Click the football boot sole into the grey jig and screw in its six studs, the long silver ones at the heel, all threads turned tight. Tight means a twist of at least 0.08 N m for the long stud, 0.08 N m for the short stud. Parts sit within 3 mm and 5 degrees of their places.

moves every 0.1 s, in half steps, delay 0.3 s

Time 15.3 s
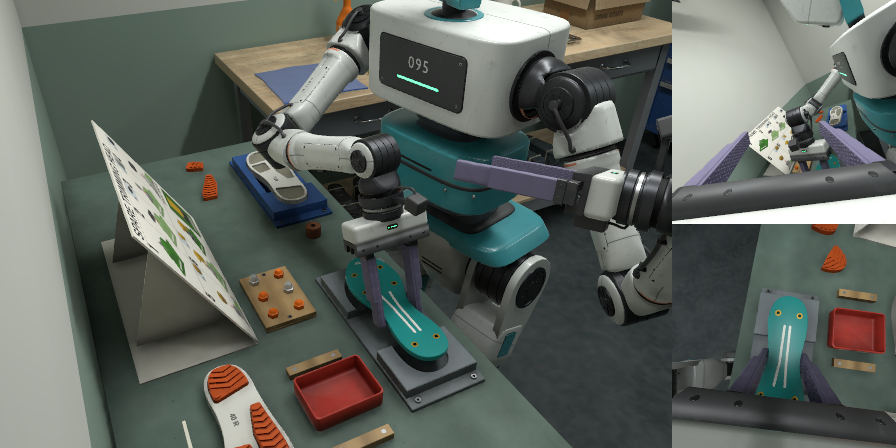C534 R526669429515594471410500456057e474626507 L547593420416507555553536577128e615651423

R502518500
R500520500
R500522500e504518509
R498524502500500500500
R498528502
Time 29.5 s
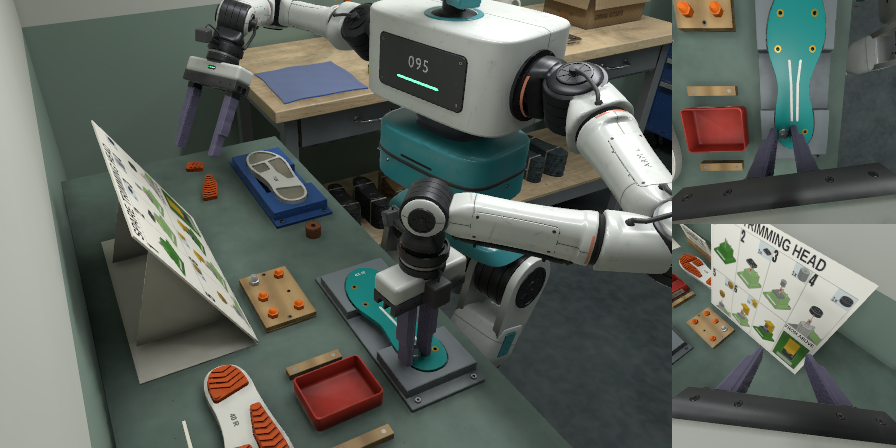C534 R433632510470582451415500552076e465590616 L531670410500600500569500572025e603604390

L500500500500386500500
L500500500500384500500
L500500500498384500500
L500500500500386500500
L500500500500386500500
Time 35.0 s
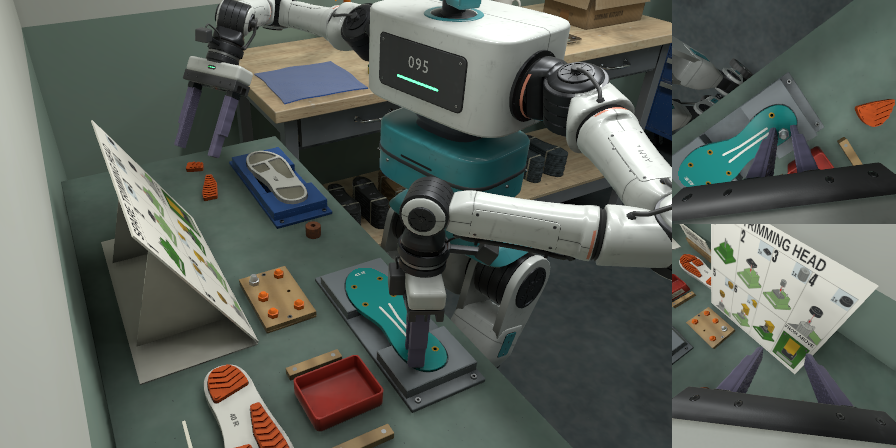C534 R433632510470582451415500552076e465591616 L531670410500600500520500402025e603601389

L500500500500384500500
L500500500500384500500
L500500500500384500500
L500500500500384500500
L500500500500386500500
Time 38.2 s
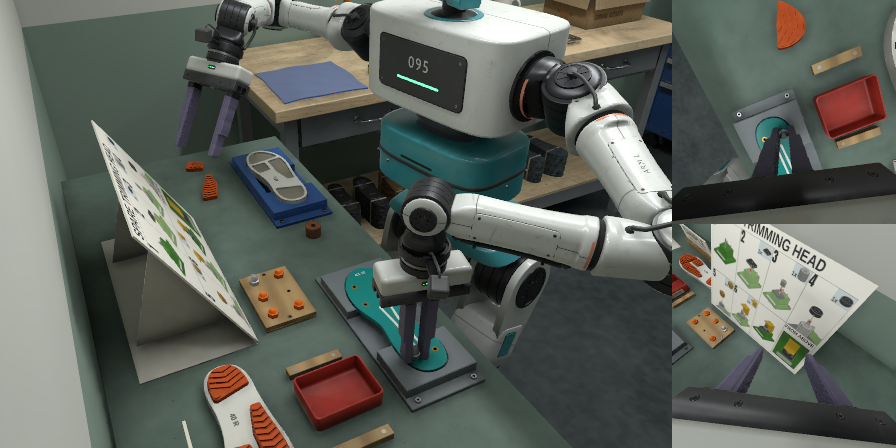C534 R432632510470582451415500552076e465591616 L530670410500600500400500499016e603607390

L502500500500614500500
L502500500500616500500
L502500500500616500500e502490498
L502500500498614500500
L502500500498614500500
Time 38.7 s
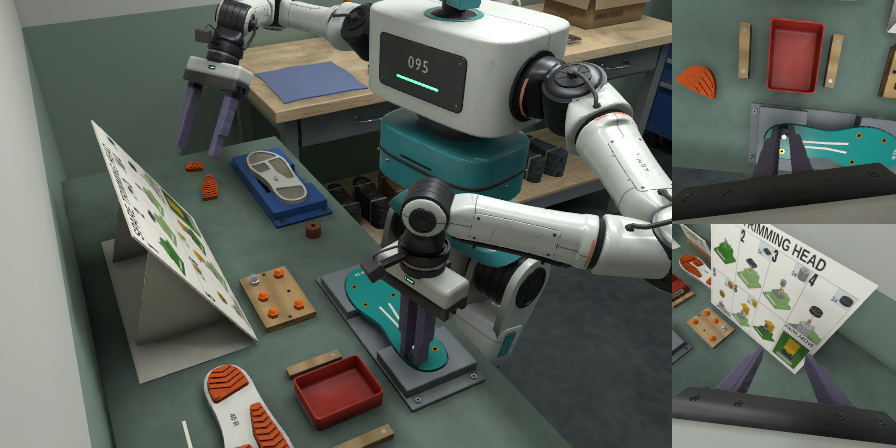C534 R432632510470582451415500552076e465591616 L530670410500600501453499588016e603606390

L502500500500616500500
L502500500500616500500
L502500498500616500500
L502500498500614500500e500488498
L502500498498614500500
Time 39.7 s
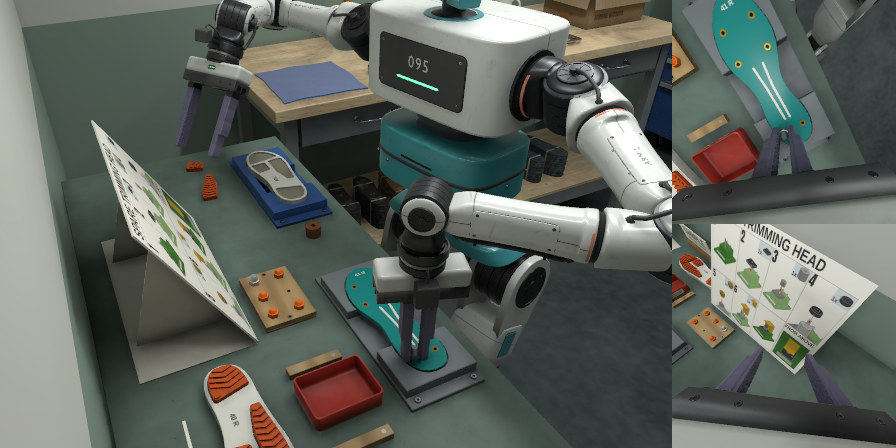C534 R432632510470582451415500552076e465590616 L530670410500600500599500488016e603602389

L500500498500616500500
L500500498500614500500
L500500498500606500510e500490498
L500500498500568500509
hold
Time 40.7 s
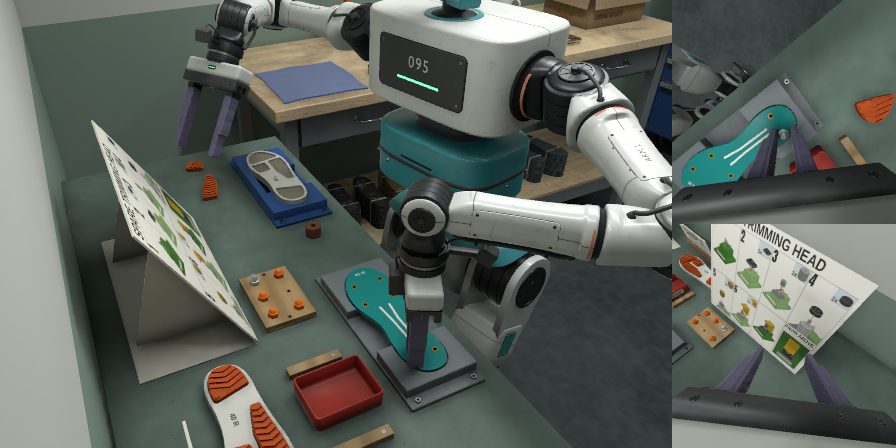C534 R433632510470582451415500552076e465591616 L531670410500600500495500400025e603601389

L500500502500452500500
L500500502500404500500
L500500500500386500500
L500500500500384500500
L500500500500384500500
L500500500500386500500
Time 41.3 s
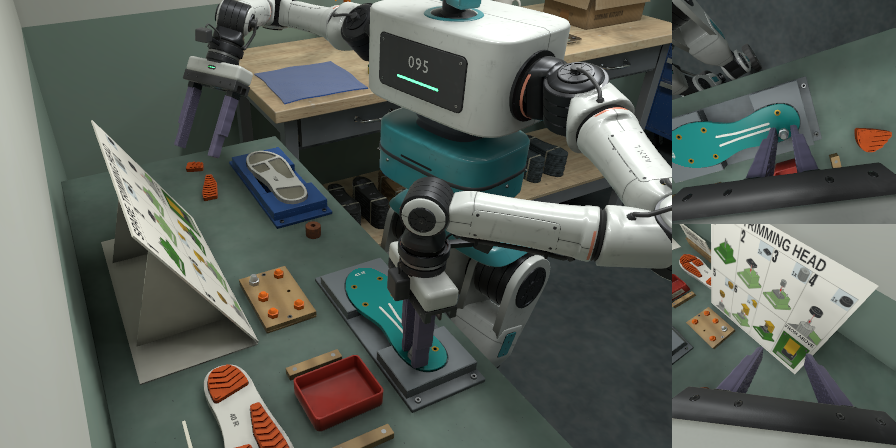C534 R433632510470582451415500552076e465591616 L531670410500600500550500413025e603602389

L500500500500386500500e502500500
L500500500500384500500
L500500500500384500500
L500500500500384500500
L500500500500384500500
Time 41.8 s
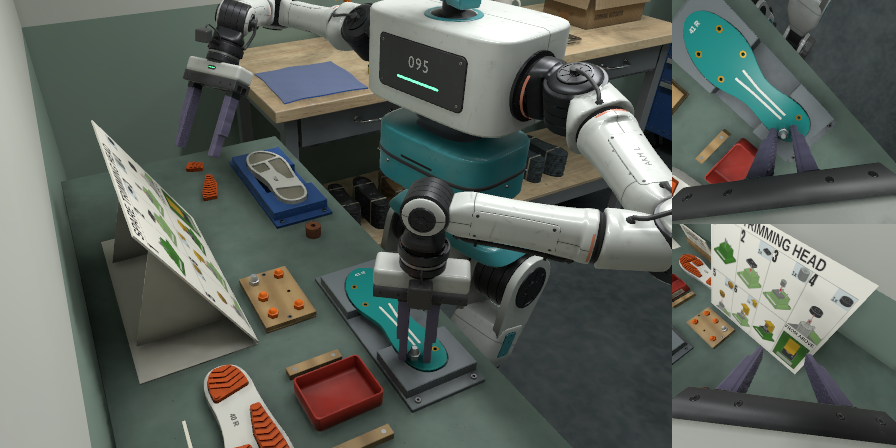C534 R433632510470582451415500552076e465591616 L531670410500600500600500493025e603603389

L500500500500386500500
L500500500500386500500e500500500
L500500500500384500500
L500500500500384500500
L500500500500386500500
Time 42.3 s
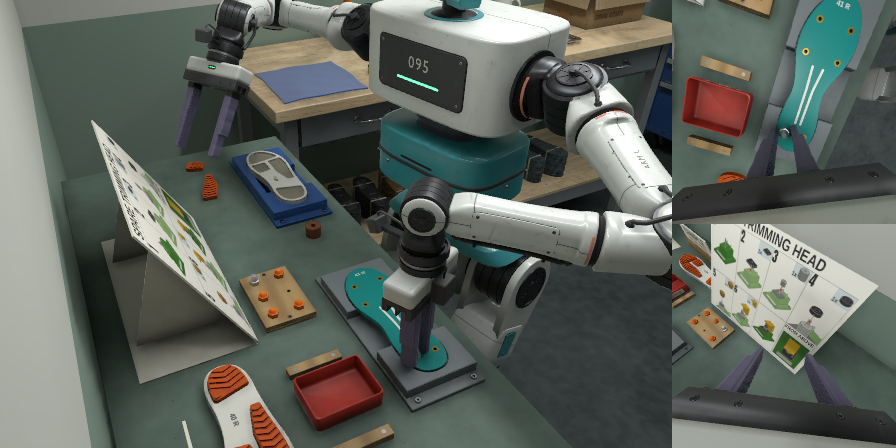C534 R433632510470582451415500552076e465591616 L531670410500600500552500585025e603604390

L500500500500386500500
L498500500498384500500
L500500500498384500500
L500500500500386500500e500500500
L500500500500386500500
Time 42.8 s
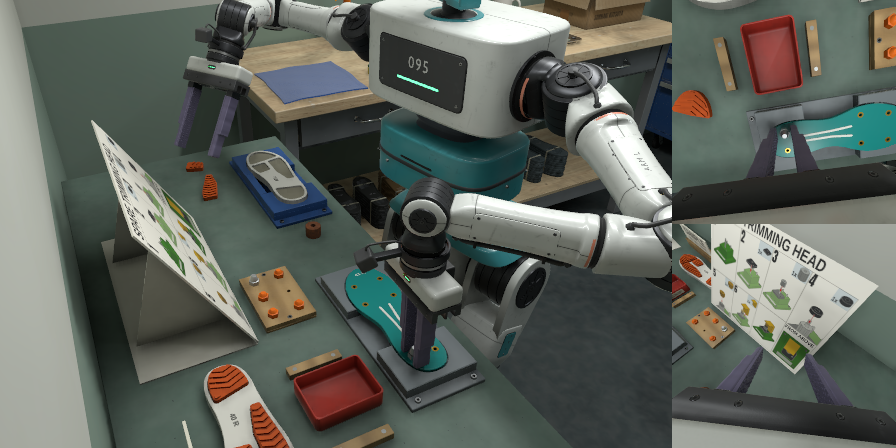C534 R433632510470582451415500552076e465591616 L530670410500600500439500579025e603606390

L500500500500384500500
L500500502500384500500
L500500500500392500475
L500502500500434500500
L500500500500478500500
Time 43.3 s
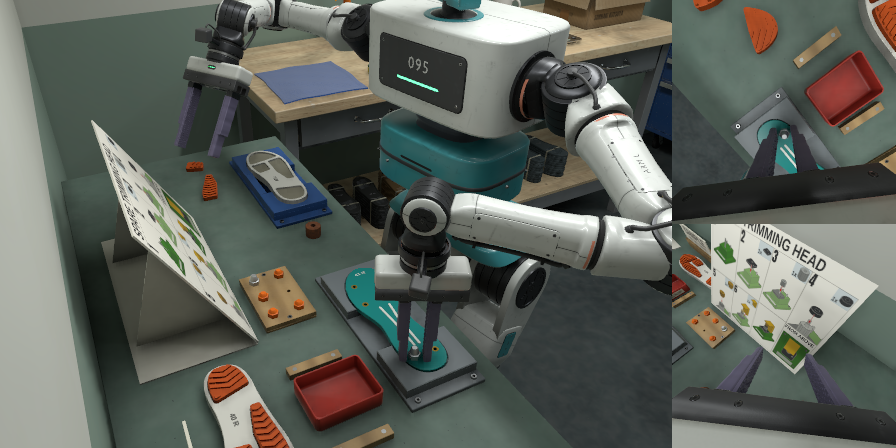C534 R433632510470582451415500552076e465591616 L531670410500600500402500482025e603607390

hold
L500500500
hold
hold
hold
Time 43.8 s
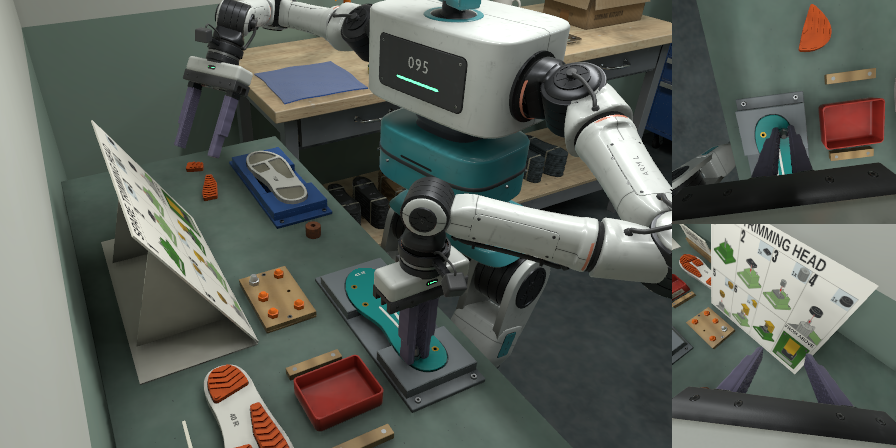C534 R433632510470582451415500552076e465591616 L530670410500600500411500455016e603608391

L500500500500548500500
L500500500500596500500
L500500500500614500500
L500500500500614500500e502488498
L502500500500614500500
L502500500500616500500
L502500500500616500500
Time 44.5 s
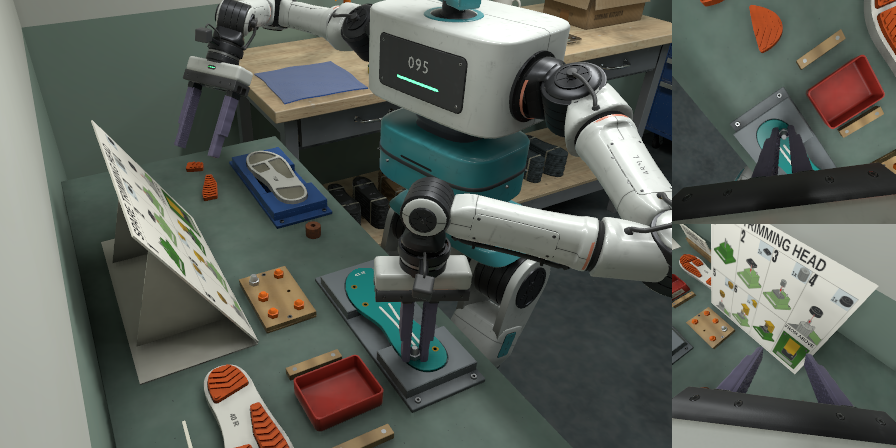C534 R432632510470582451415500552076e465591616 L530670410500600500402500521016e603607390

L502500500500614500500
L502500500500614500500
L502500500500616500500
L502500500500616500500e498490498
L502500500498616500500
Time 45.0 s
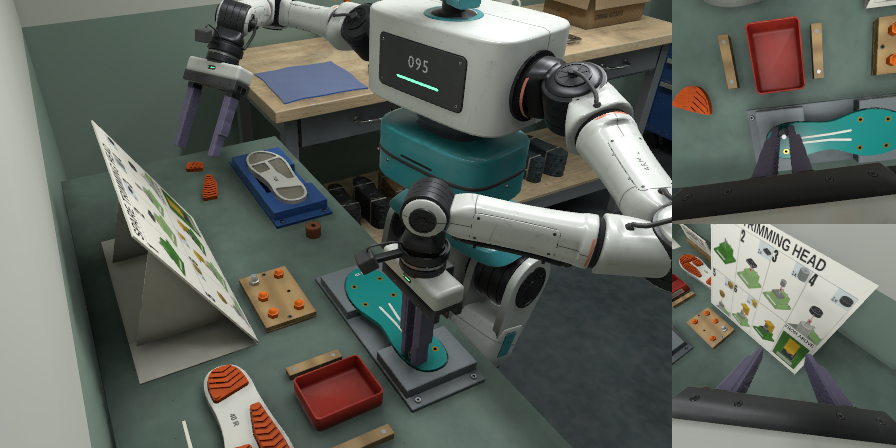C534 R432632510470582451415500552076e465590616 L530670410500600500473499596016e603605390

L502500500498614500500
L502498498500614500500
L502498498500616498500
L502498498498616500500
L502498498500614500500
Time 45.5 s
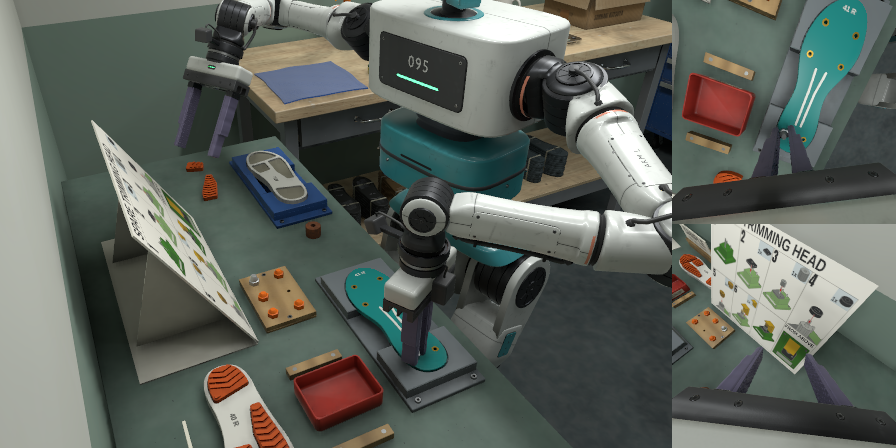C534 R432632510470582451415500552076e465590616 L530670410500600500573500568016e603604390

L502498498500614500500e498490498
L502498498498616500500
L502498498498616500500
L500498498498614500500
L500498498498614500500
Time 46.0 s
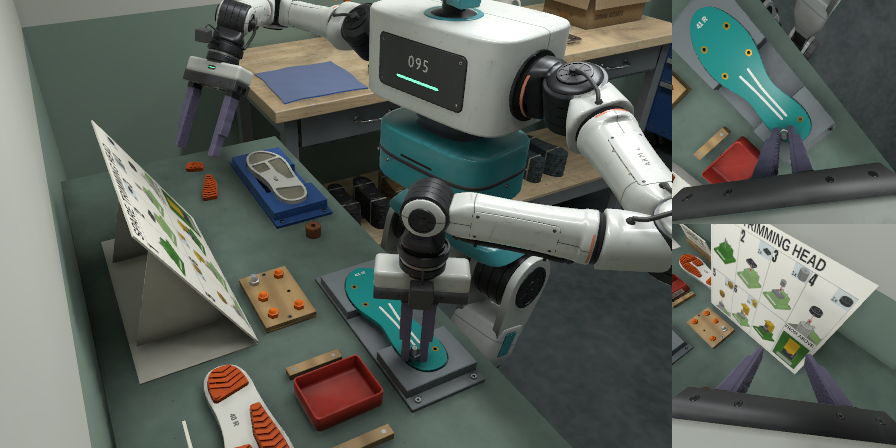C534 R432632510470582451415500552076e465590616 L530670410500600501594500467016e603602389

L500498498500616500500
L500498498500608500510
L500498498498568500509
hold
hold
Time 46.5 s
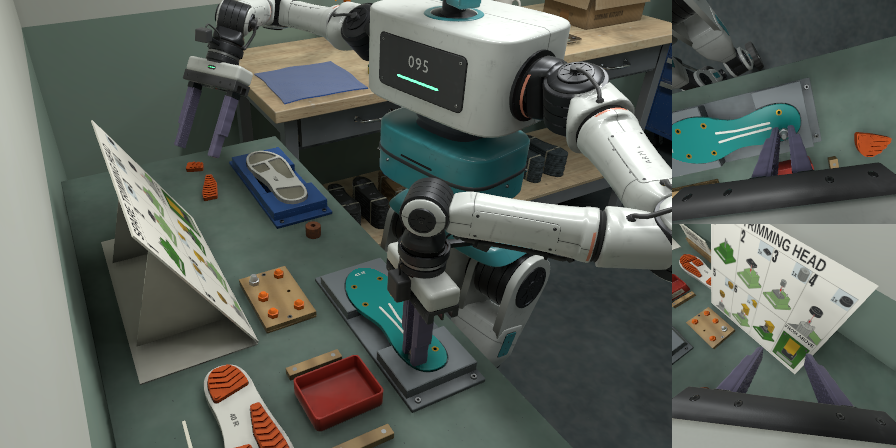C534 R432632510470582451415500552076e465590616 L531670410500600500515500401016e603602389

hold
hold
L500500502500452500500e500492498
L500500502500404500500
L500500500500386500500
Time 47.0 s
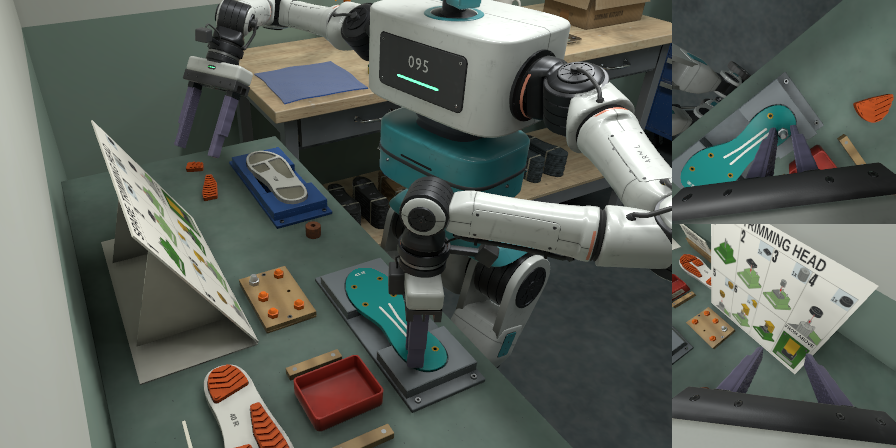C534 R433632510470582451415500552076e465590616 L530670410500600500495500400025e603601389

L500502500500384500500
L500500500500384500500
L500500500500386500500
L500500500500386502500
L500500500500384502500
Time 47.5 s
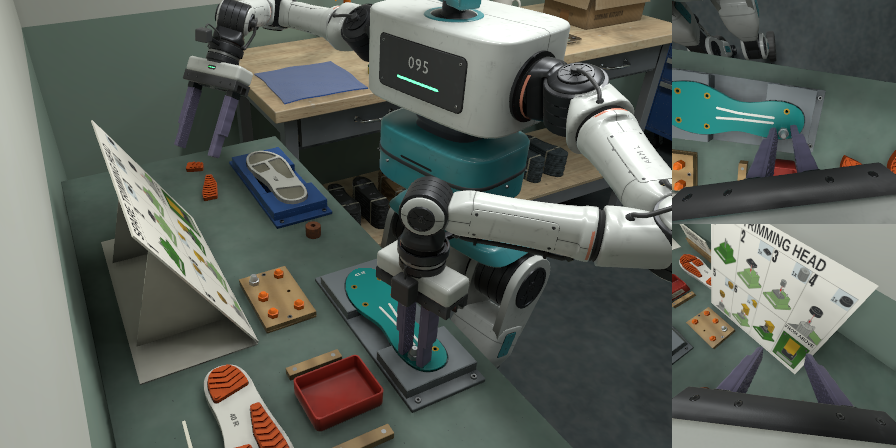C534 R433632510470582451415500552076e465591616 L531670410500600499582499443025e602602389

L500500500500384500500
L500500500500384500500e500500500
L500502500500386500500
L500500500500386500500
L500500500500384500500
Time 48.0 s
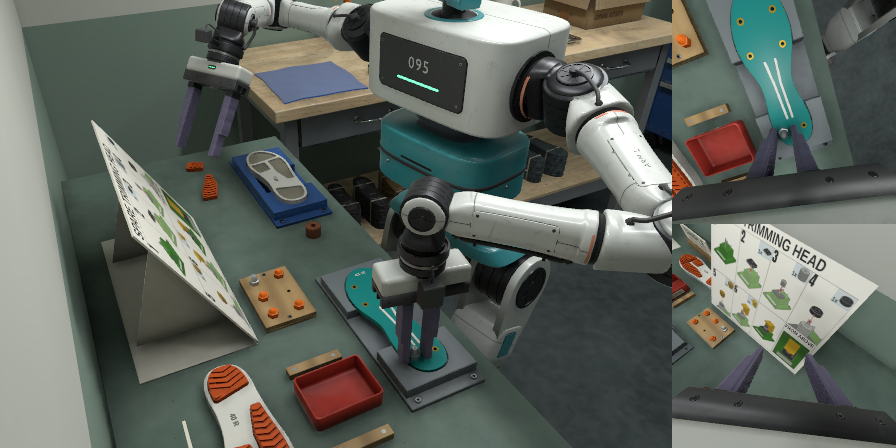C534 R432632510470582451415500552076e465591616 L531670410500600500588500547025e603603390

L500500500500384500500
L500500500500386502500
L500500500500386502500
L500500500500384500500e500500500
L500500500500384498500
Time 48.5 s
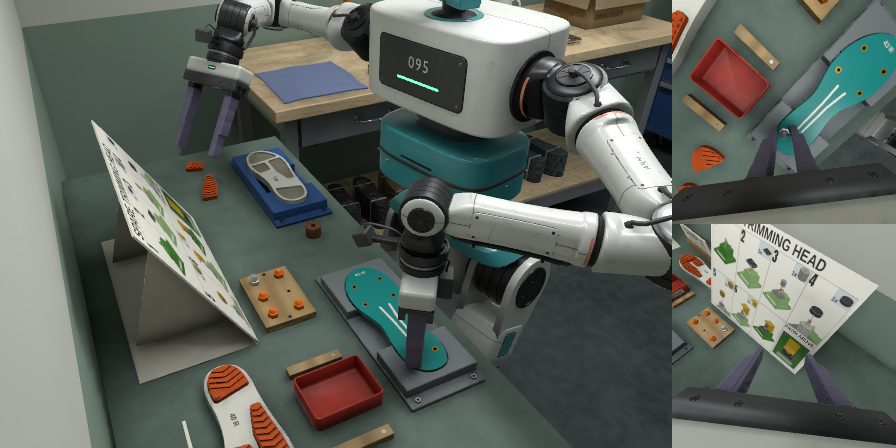C534 R432632510470582451415500552076e465591616 L531670410500600500500500600025e603605390

L498500500500386500500
L500500500500386500500
L502500500500384500500
L500500500500384500500
L500500500500386500500
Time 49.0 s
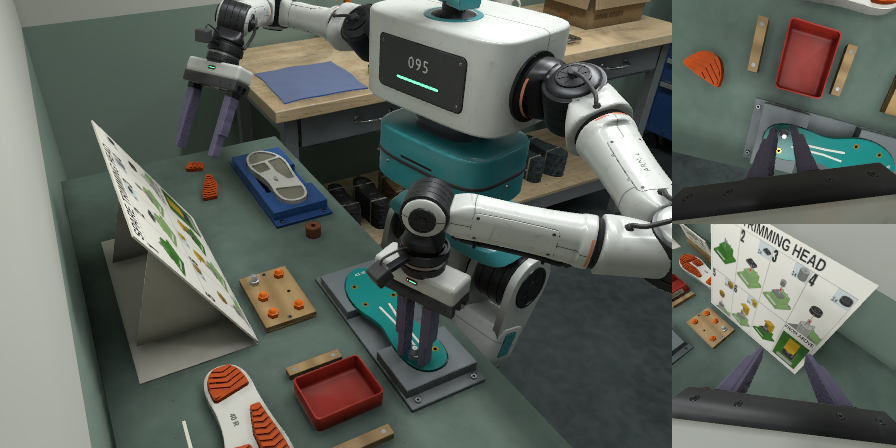C534 R432632510470582451415500552076e465591616 L531670410500600500411500546025e603606390

L500500502500394498475e498498498
L500500500500432500500
L498500500500476500500
hold
L500500500
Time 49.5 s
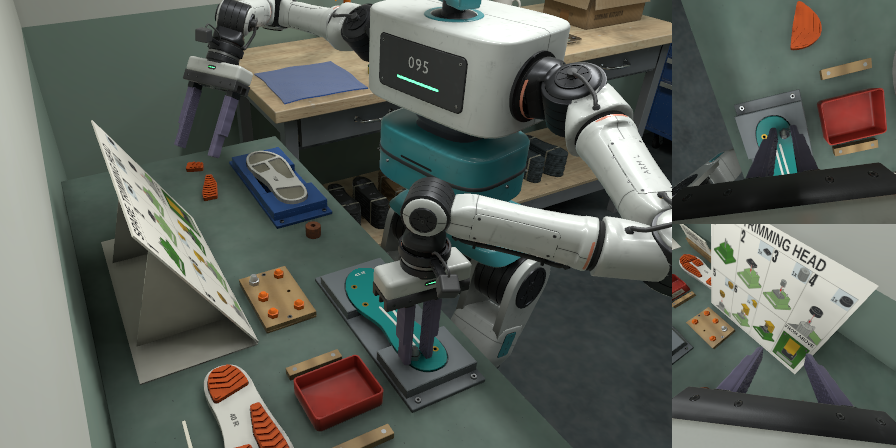C534 R433632510470582451415500552076e465591616 L531670410500600500409500458025e603607390

hold
L500500500500508500500
L500500500500550500500
L500500500500594500500
L500500500500614500500
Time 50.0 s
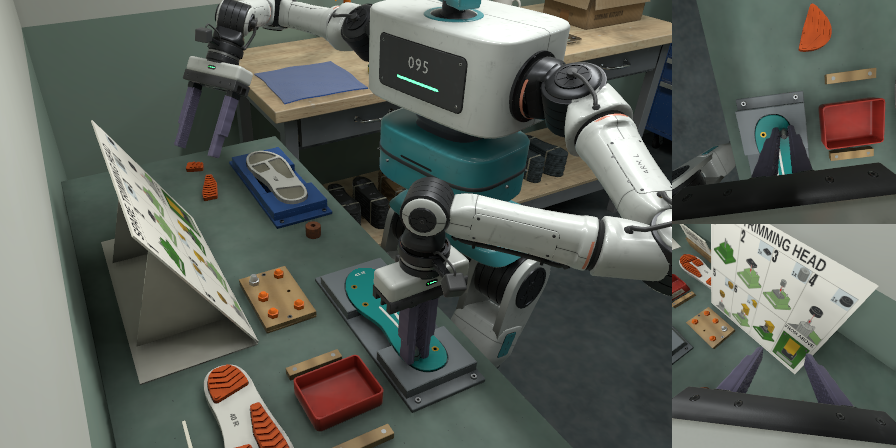C534 R433632510470582451415500552076e465591616 L530670410500600500410500456016e603607390

L500500500500616500500
L502500500500618500500
L502500500500618500500
L502500500500618500500
L502500500500618500500
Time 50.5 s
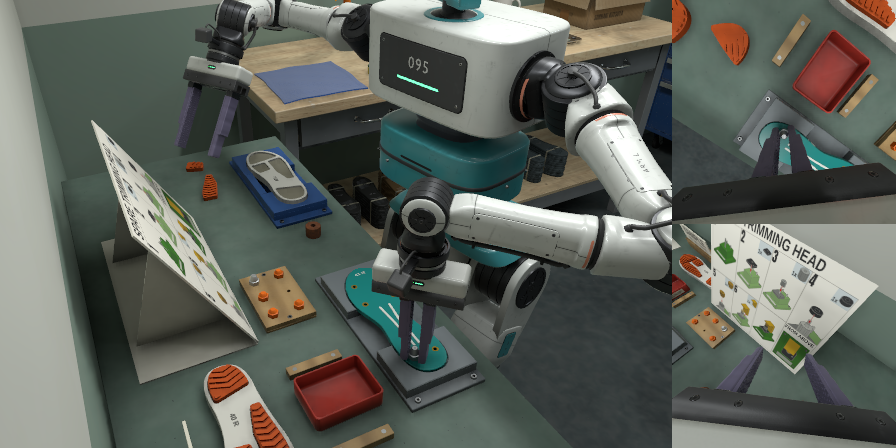C534 R432632510470582451415500552076e465591616 L530670410500600500415500553016e603606390

L502500500500618500500
L502500500500618500500e500488498
L502500500500618500500
L502500500500618500500
L502500500500618500500
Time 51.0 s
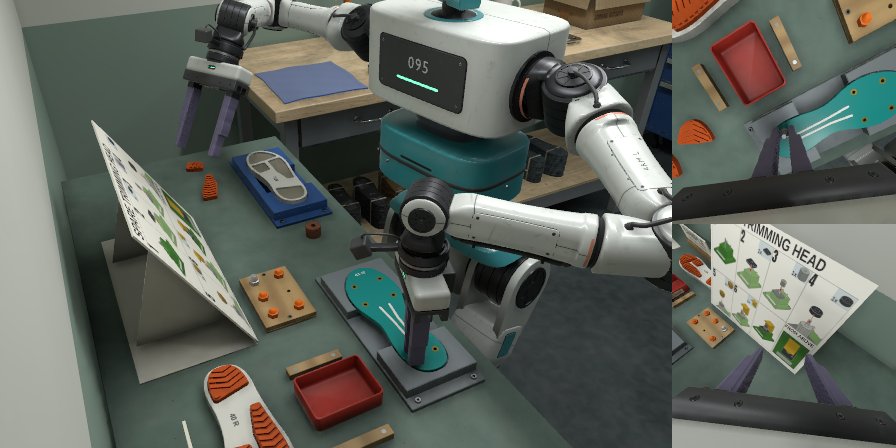C534 R432632510470582451415500552076e465591616 L530670410500600500510500599016e603605390

L502500500500618500500
L502498498500618500500
L502498498500618500500
L502498498500618500500
L502498498500618500500e500488498
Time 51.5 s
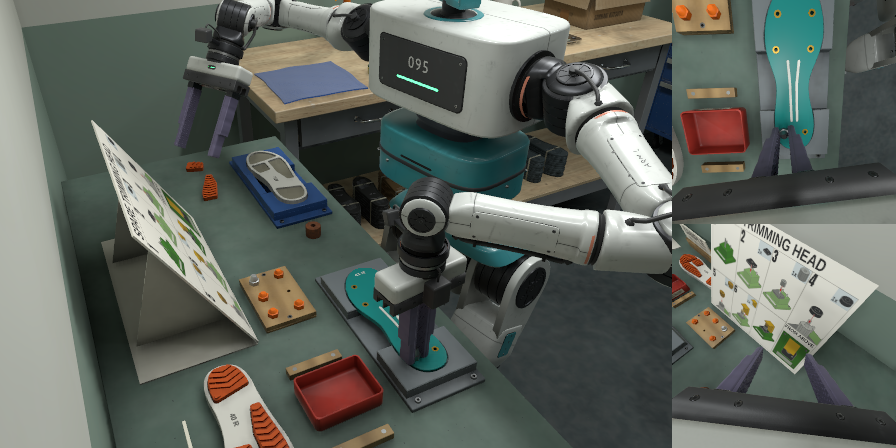C534 R432632510470582451415500552076e465591616 L530670410500600500590500544016e603604390

L502498498500616500500
L502498498500616500500
L500498498500618500500
L500498498500610500500
L500498498498570500500
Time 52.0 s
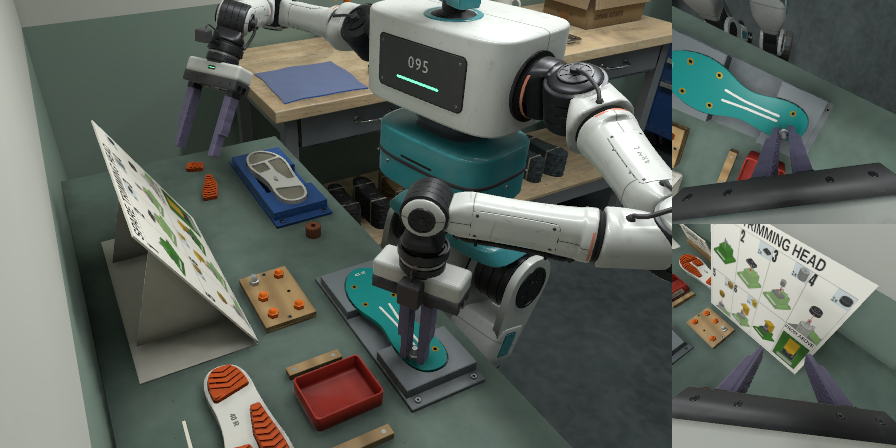C534 R432632510470582451415500552076e465591616 L530670410500600500572500431016e603602389

hold
hold
L502498500500504500500
hold
hold
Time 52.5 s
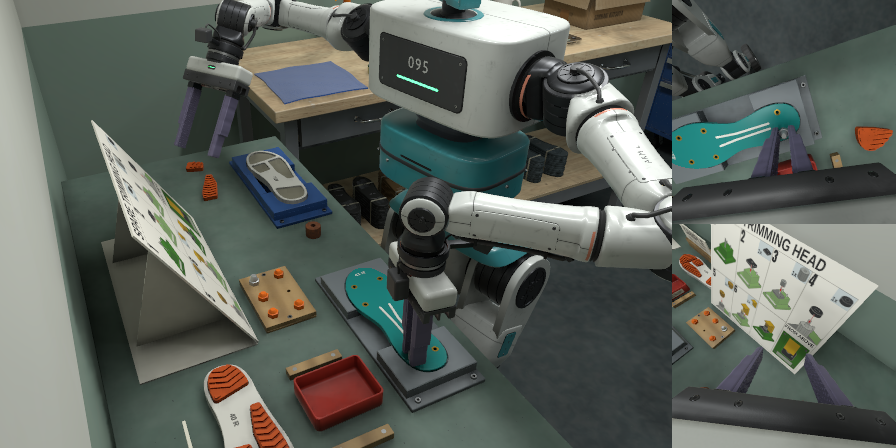C534 R432632510470582451415500552076e465591616 L530670410500600500529500404016e603601389

L502498500500502500510
L502498500500502500508
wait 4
L500498500500498500500
L498482500500488500500
L493466506500472500505
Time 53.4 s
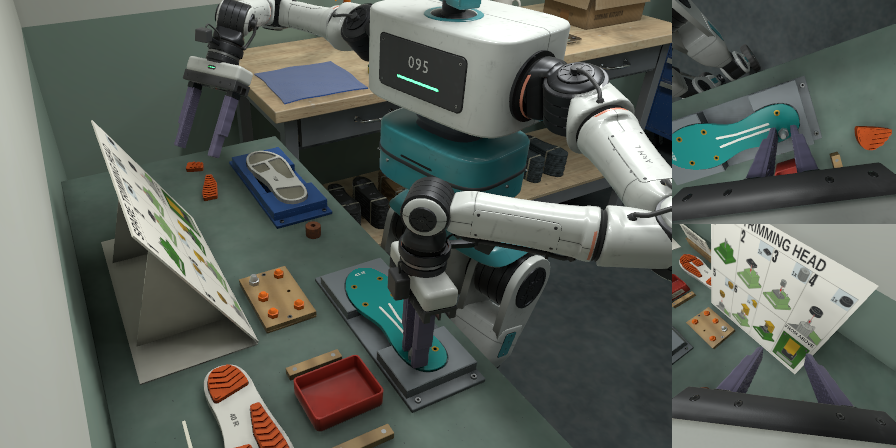C534 R433632510470582451415500552076e465591616 L531670410500600500527500404024e603601389

L467464526500448500500
L439470547500426500500e419496496
L414482563500414498500
R500500500 L402494573502408500500
L398500576500408500500
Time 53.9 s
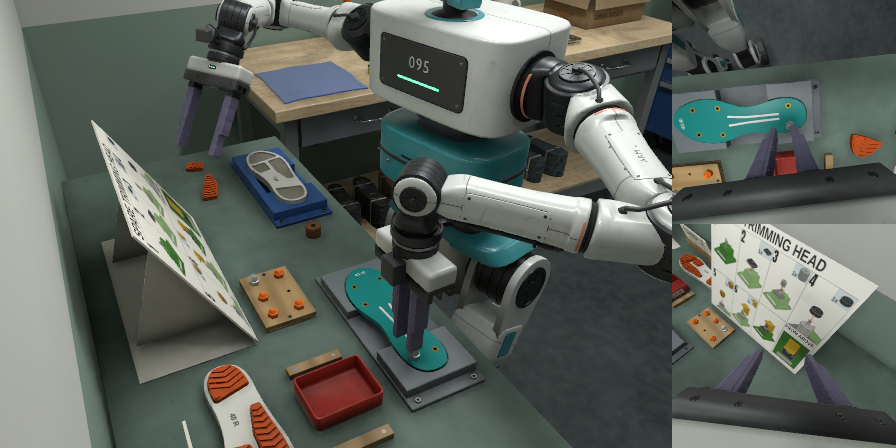C534 R433632510470582451415500552076e465591616 L524663415500600500561500421029e594600388

L398500576500408502500
L398500576500408502500
L398500576500408502500
L396500577498408502500
L396500577498408502500
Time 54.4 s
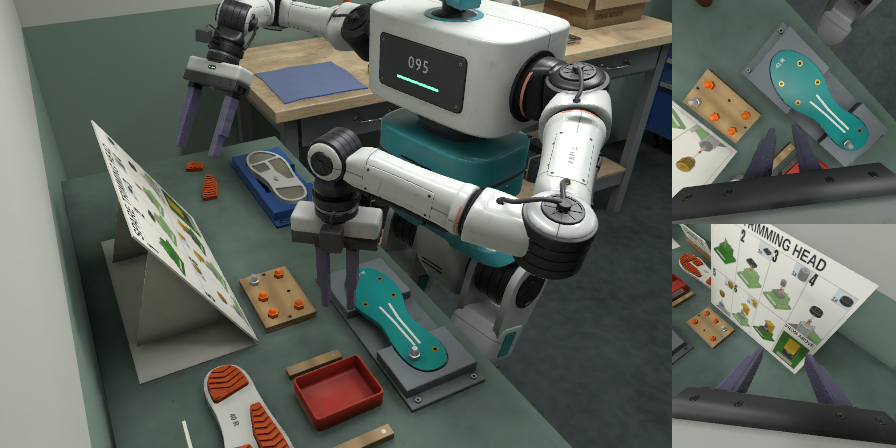C534 R433632510470582451415499552076e465591616 L496662435501600500600499495029e560604397

L396500577501408504500
L401502572501414504500
L429512551498438502500
L459520528498464502500
L482516510501484504500
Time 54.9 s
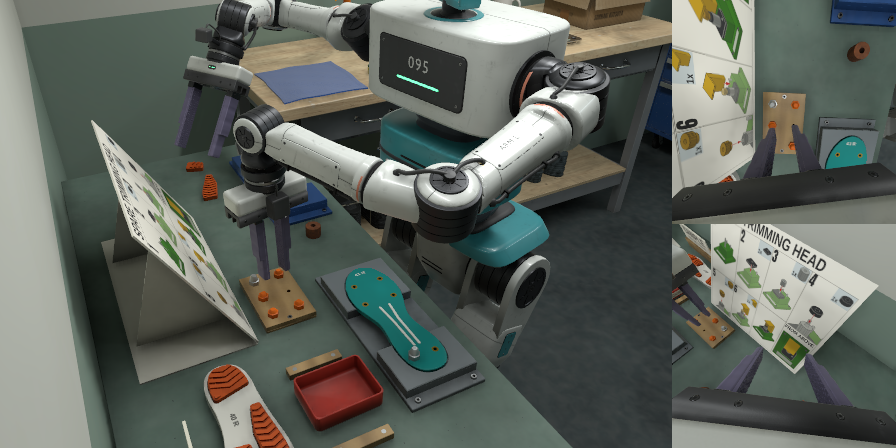C534 R433632510470582451415499552076e464591615 L469662456501600500569499572029e533604419

hold
hold
hold
L500516498
L497532497
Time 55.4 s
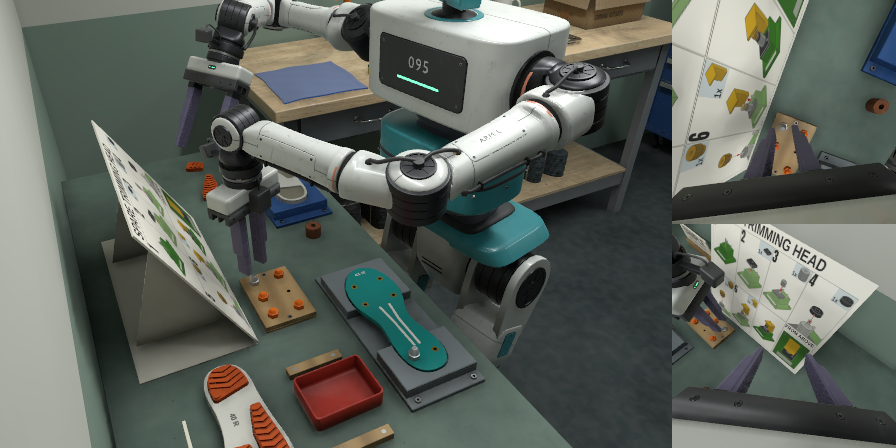C534 R433632510470582451415500552076e465591616 L463665460500600500556500583029e529604425

L498534498
L500528500
L500522500
L500518500500498500470
L500510500
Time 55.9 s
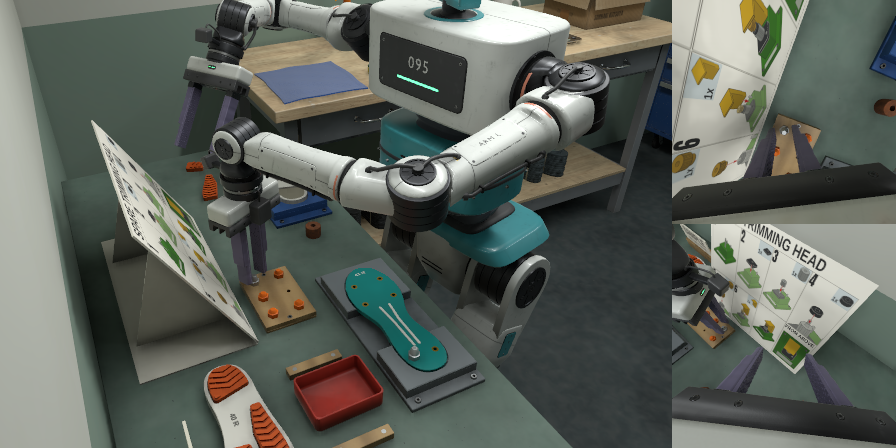C534 R433632510470582451415500552076e465591616 L463671460500600500557500582029e530607425

hold
hold
hold
hold
L500486500500494500500
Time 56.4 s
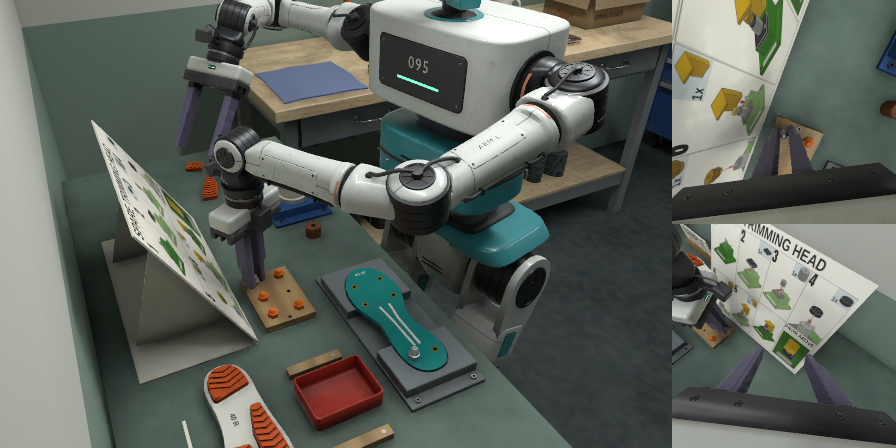C534 R433632510470582451415500552076e465591616 L463674460500600500556500583016e530609426

L500468500500486500500
L502450498498478500500
L509442494500470500500
L540452477500452500500
L574470457500434500500
L597486441502426500500e577502413
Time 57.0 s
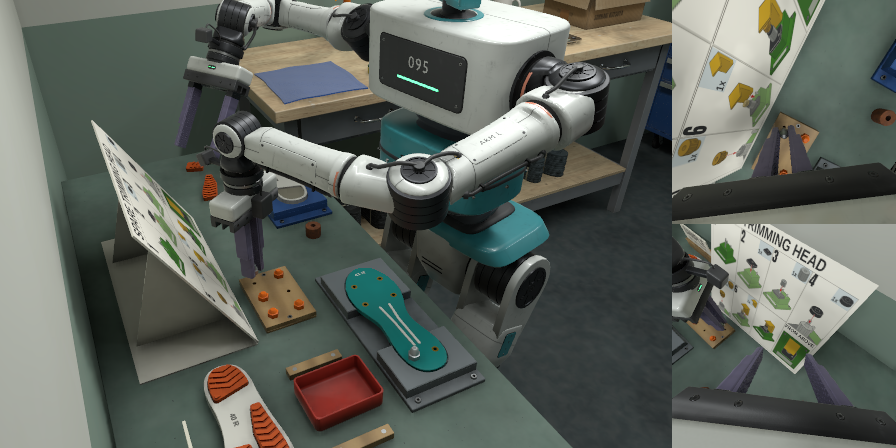C534 R433632510470582451415500552076e465591616 L464664459500600500542500591016e530604424

L606496435502422498500e587498415
L610502434501422496500e595490421
L613502436501422496500e603492430
L612502434502422498500
L612502434502422498500
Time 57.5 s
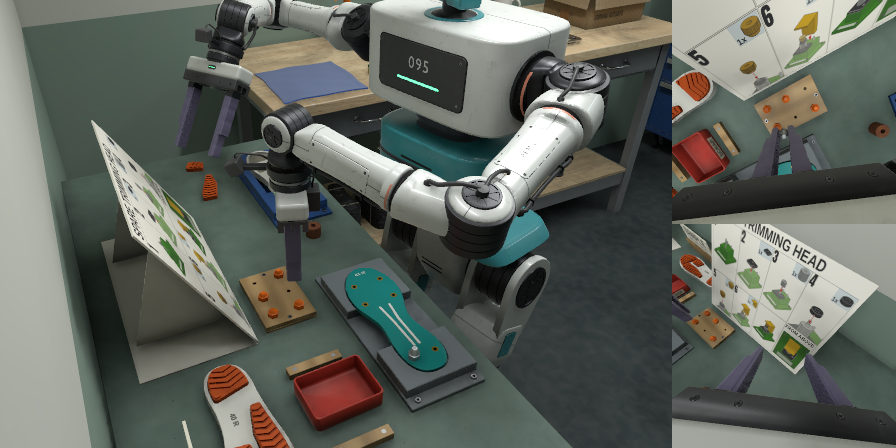C534 R433632510470582451415500552076e465590616 L489660444499600500475500597016e551604402

L612502434501422496500
L610502434501422496500
L610502434500422498500
L608502435500424498500
L589500447502438498500
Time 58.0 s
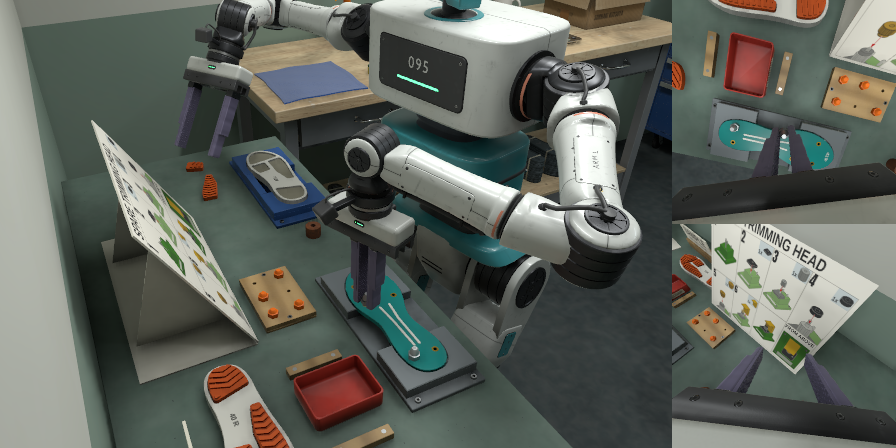C534 R433632510470582451415500552076e465590616 L519660426499600500416499554016e584604390

L561500464502456498500
L532502480500476498500
hold
hold
hold
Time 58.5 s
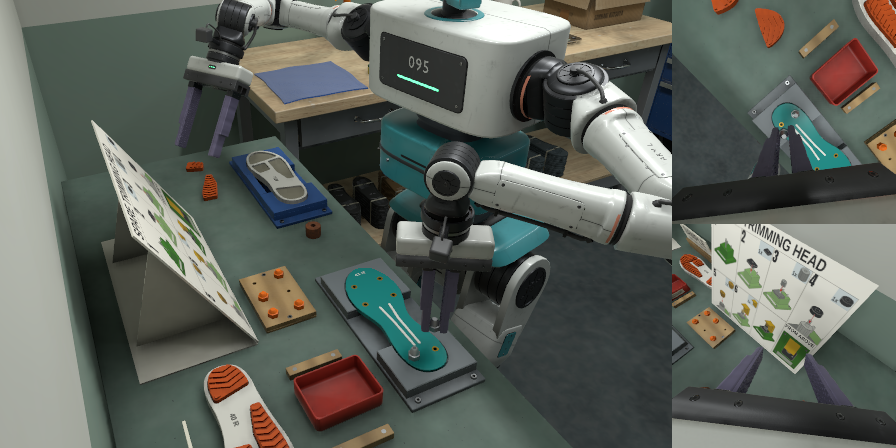C534 R433632510470582451415500552076e465591616 L539660414499600500400499507016e610600390

L500526500
L500550500
L502544500
L500524500
L500514500
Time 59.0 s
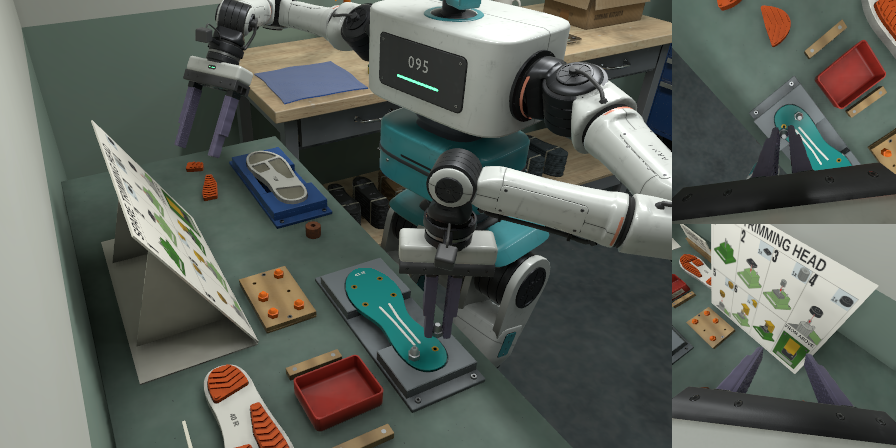C534 R433632510470582451415500552076e465591616 L539665414500600500400500507016e610602391

L500512500
L500508500
hold
hold
L502506500500548500500
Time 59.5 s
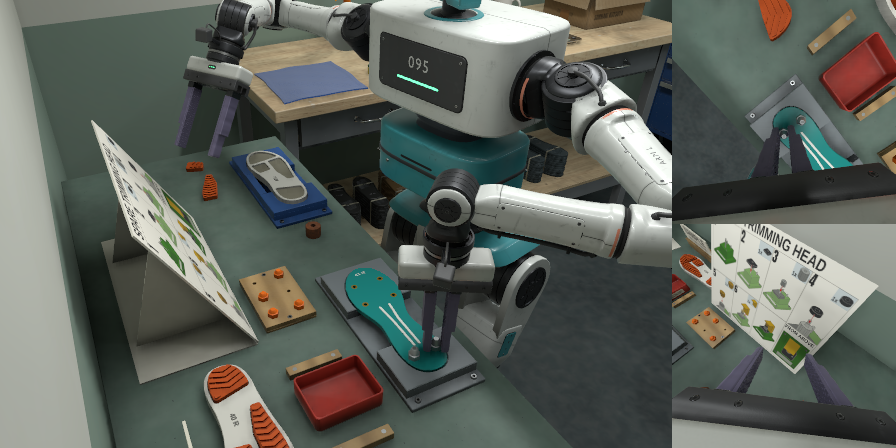C534 R433632510470582451415500552076e465591616 L539669414500600500400500507016e611603391

L502506500500596500500e500494500
L502506500500612498500
L502506500500614500500
L502506500500614500500
L502506500500614500500
L502506500500616500500e498490498
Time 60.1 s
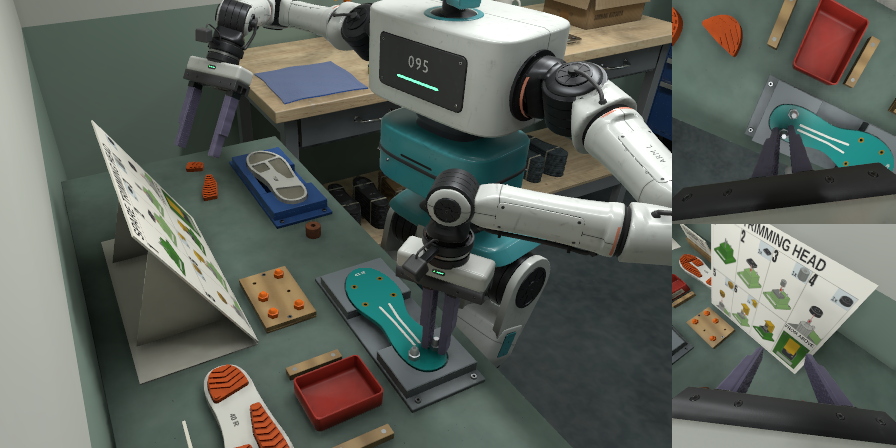C534 R433632510470582451415500552076e465590616 L539669414500600500426500567016e611602391

L502506500500616500500
L502506500500616500500
L502506500500614500500
L502506500500614500500
L502504500500616500500
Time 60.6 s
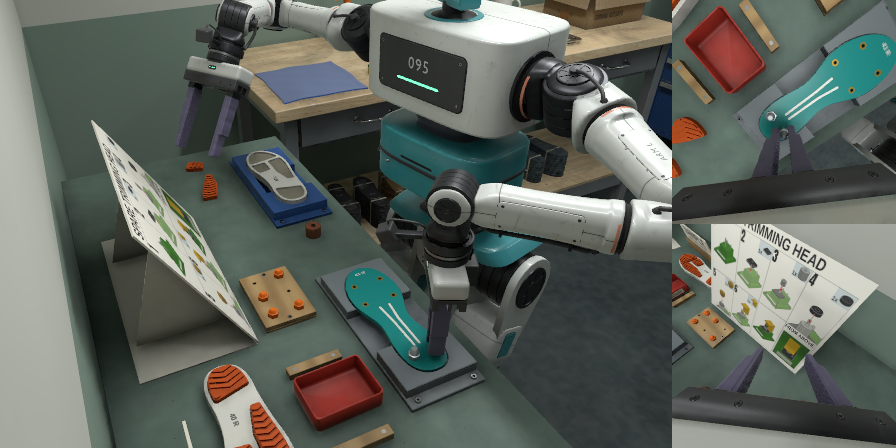C534 R433632510470582451415500552076e465591616 L539669414500600500524500597016e611601390

L502504498500616500500
L502504498498614500500
L502504498498614500500e498494500
L502504498500616500500
L502504498500616500500
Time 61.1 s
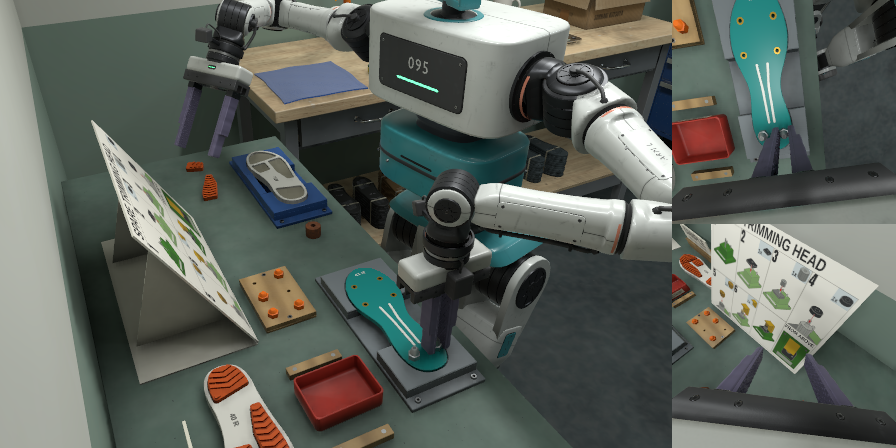C534 R433632510470582451415500552076e465591616 L539669414500600500597500525016e611601390

L500504498500614500500
L500504498500614500500
L500504498498616500500e498494498
L500504498498616500500
L500504498500606500510
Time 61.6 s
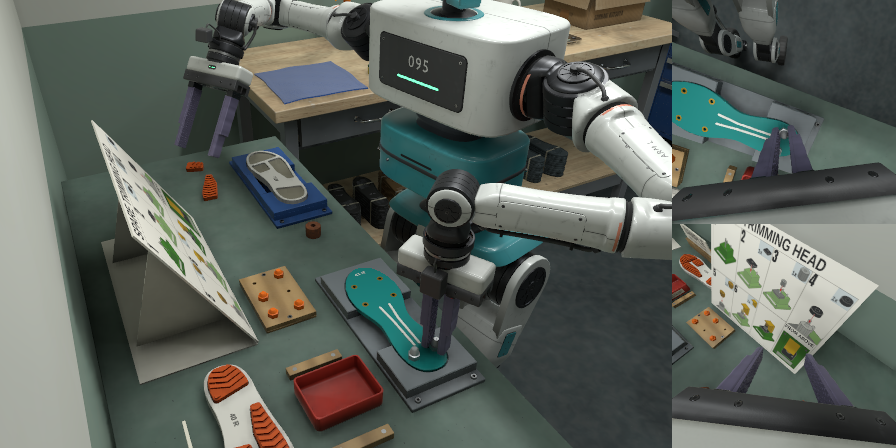C534 R433632510470582451415500552076e465590616 L539669414500600501568501427016e611600390

L500504500500566500509
L500504500498524500500
L500504500500506500500
hold
hold
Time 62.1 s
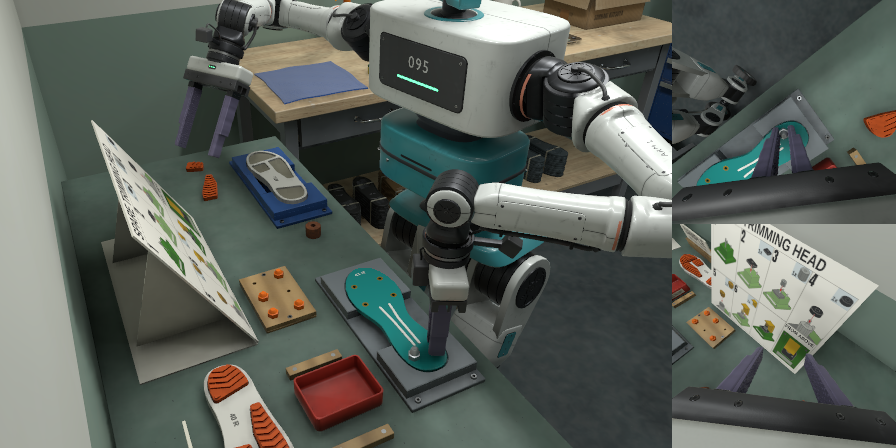C534 R433632510470582451415500552076e465591616 L539669414500600500492500400016e610599390

hold
hold
L500500498500452500500
L500500498500402500500
L500500500500386500500
L500500502500386500500e500498500
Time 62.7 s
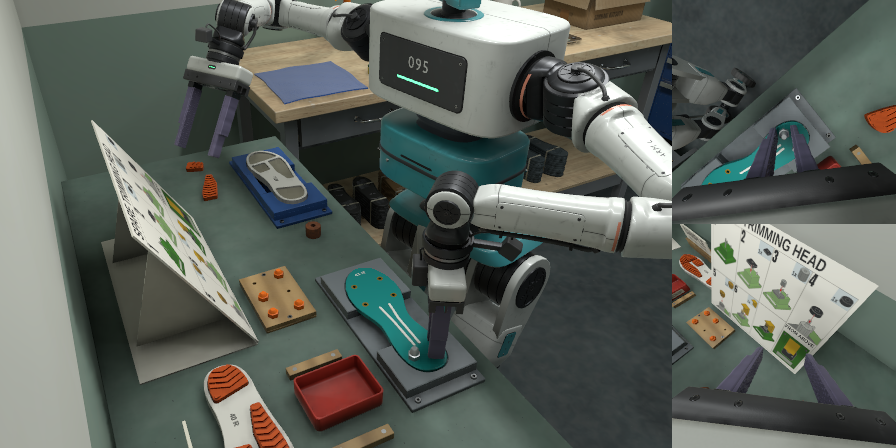C534 R433632510470582451415500552076e465591616 L539670414500600501505501400025e611599390

L500500500500384500500
L500500500500384500500
L502502500500384500500
L500500500500386500500
L500500500502386500500
